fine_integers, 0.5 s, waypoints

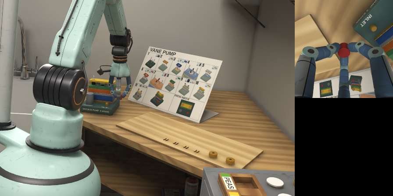R 433 191 104, 4 0 -100, 80 60 3, 16, tips 0 -16 146, 14 8 146, -14 9 146. Base. Camera -626 -762 558, 76 57 -31, 62 -78 7
43316,19051,10389,13838,27856,294,1602,0,-1560,14558,1403,829,14573,-1362,865,14558,0,0,0

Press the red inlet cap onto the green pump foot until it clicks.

43824,26671,9841,13550,27988,475,1361,0,854,13068,-1441,-1098,12372,1540,-918,12330,12,3,-2
